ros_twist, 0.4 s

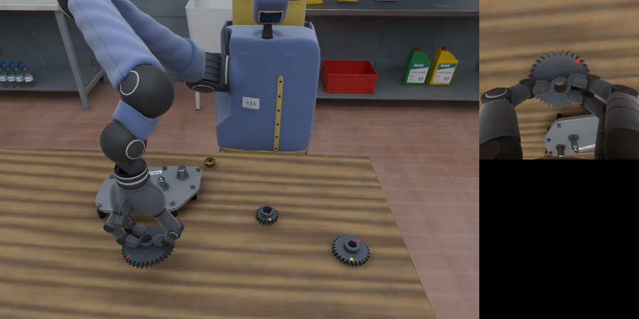R 853 -236 938, 0 0 -100, -13 -99 -1, 25, tips 0 -24 158, 15 24 161, -15 22 160. Base. Camera 1334 2 1546, -79 -7 -61, -8 100 0

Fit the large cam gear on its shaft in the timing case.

twist: {linear: {x: -0.059, y: -0.037, z: 0.061}, angular: {x: -0.02, y: 0.02, z: -1.12}}
gripper: {position: 0.010}
thumb: {thumb_x: 0.000, thumb_y: 0.000, thumb_z: 0.000}
index: {index_x: 0.000, index_y: -0.002, index_z: -0.003}
middle: {middle_x: 0.000, middle_y: -0.003, middle_z: -0.004}
cmd_vel: {linear: {x: 0.000, y: 0.000}, angular: {z: 0.000}}
